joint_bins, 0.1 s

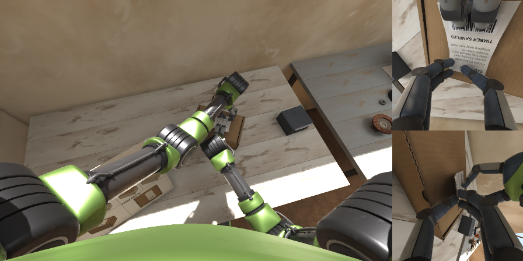R joints -33 -12 107 -16 -82 51, 493 -101 110, 84 -26 -49, 46 -15 87, 0, tips 0 -6 144, 12 6 146, -12 7 146. L joints -36 39 48 -21 -94 -71, 568 -137 98, -9 -29 -95, 27 91 -30, 12, tips 0 15 145, 12 -14 146, -12 -15 147. Torso joints 737. Base. Camera 96 0 902, 44 1 -90, 2 -100 0

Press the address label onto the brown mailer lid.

128 128 128 128 128 128 0 128 128 128 128 128 128 128 128 128 128 129 126 128 129 128 26 128 128 128 128 128 128 128 128 128 128 128 128 128
